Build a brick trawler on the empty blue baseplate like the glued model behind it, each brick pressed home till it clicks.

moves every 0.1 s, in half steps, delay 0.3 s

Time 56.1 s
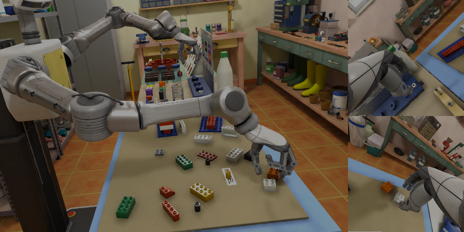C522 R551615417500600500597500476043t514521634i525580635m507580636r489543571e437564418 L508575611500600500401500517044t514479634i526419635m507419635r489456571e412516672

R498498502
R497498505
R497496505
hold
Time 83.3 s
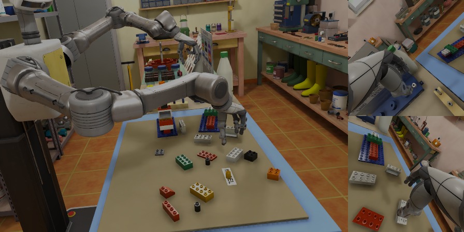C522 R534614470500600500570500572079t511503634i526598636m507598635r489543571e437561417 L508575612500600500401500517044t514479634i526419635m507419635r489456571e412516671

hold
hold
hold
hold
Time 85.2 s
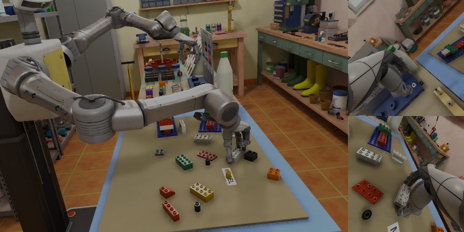C522 R535625462500600500560500580079t511503634i526598636m507598635r489543571e437566419 L508575611500600500401500517044t514479634i526419635m507419635r489456571e412516671

R496500501t501508500i500494500m500493500
Rt502510500i500491500m500490500
Rt502511501i500490500m500490500
R498498500t501505500i500489500m500494500
Rt500507500i499498500m500497500
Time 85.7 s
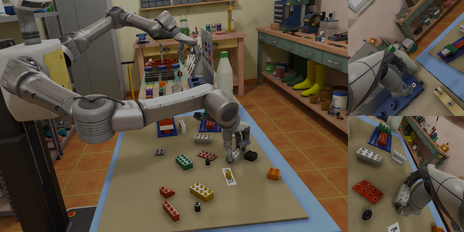C522 R535625462500600500560500580071t512507634i526596636m507595635r489543571e437566419 L508575612500600500401500517044t514479634i526419635m507419635r489456571e412516671

Rt502525496i498491499m500489498r500500498
R498494500t504543489i498483497m499482495r500500497
R497478507t504546487i498479497m499479494r500500497
R494460515500504500500t505546486i498476496m499476493r500500497
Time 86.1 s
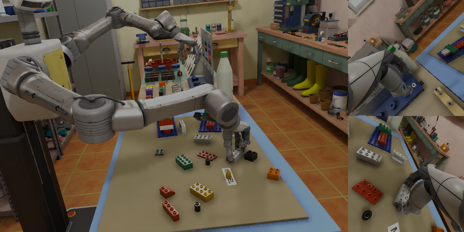C522 R535625462500600500560500580060t512512634i526588636m507588636r489543571e437566419 L508575612500600500401500517044t514479634i526419635m507419635r489456571e412516671

R492456538500516500500t504546486r500500497e501476496
R489460565500530500500t504545486r500500497
R484466584500536500500t504543487i499477496m500477493r500501497
R483472594502538500500t503539490i499479497m500479495r500501497
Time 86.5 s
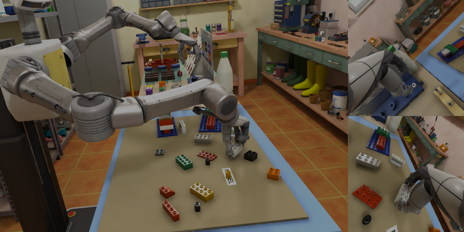C522 R535620464500600500563500578057t513515634i525588636m506588635r489544567e437564418 L508575611500600500401500517044t514479634i526419635m507419635r489456571e412516671

R484474598502540500500t502536491i499481497m500480495r500501497
R484478598500540500500t502533492i498483497m499482495r500501497
R484482598500540500500t502531493i498484498m499483496
R484486598502540500500t502530494i498486498m499484496r500501499
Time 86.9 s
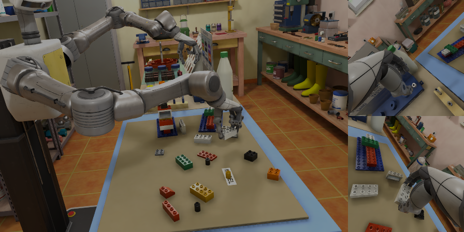C522 R532613483500600500582500558057t513515634i526588636m507588635r489544563e437561418 L508575612500600500401500517044t514479634i526419635m507419635r489456571e412516671

R484490598502542500500t502530494r500501499
R482494598500542500500t502531494
R482496598500540500500t502533493i499484498m499483496e544510592
R484496598500540500500t502536492i499483498m499482496
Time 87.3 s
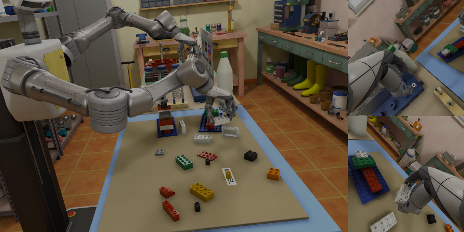C522 R529610505500600500595500530058t513514634i526588635m507588635r489546561e444564428 L508575612500600500401500517044t514479634i526419635m507419635r489456571e412516671

R485496592500540500500t503538491i499482498m499481496
R486500584500538500500t503538490m499481495
R489510559500526500500t503538490
R491518534500512500500t502538490
